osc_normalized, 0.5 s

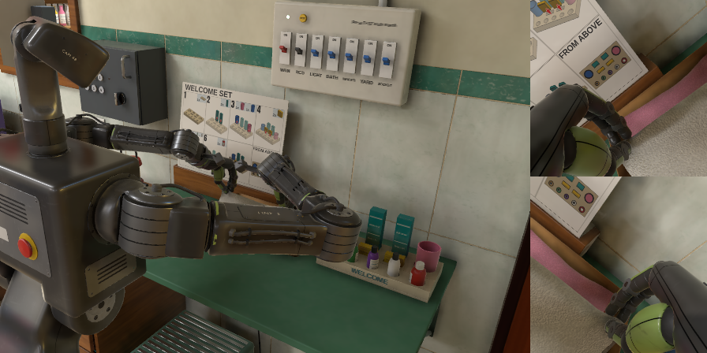R 592 -167 991, 20 5 -98, 97 11 21, 2, tips 16 41 123, 23 58 125, 6 57 125, -10 43 56, -22 41 51. L 594 37 992, 20 -5 -98, -97 11 -20, 0, tips 16 -43 122, 23 -58 125, 6 -58 125, -10 -43 56, -22 -42 51. Base. Camera -416 -701 1559, 79 48 -39, 53 -85 4

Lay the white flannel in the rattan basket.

[0.263, -0.003, -0.112, -0.005, -0.181, 0.004, 1.00, 0.000, 0.000, 0.000, 0.000, 0.000, 0.000, 0.001, -0.011, -0.003, 0.000, 0.000, 0.000, 0.000, 0.000, 0.000, 0.256, -0.003, -0.118, 0.005, -0.173, -0.002, 1.00, 0.000, 0.000, 0.000, 0.000, 0.000, 0.000, 0.000, 0.000, 0.000, 0.000, 0.000, 0.000, 0.000, 0.000, 0.000, 0.000, 0.000, 0.000]
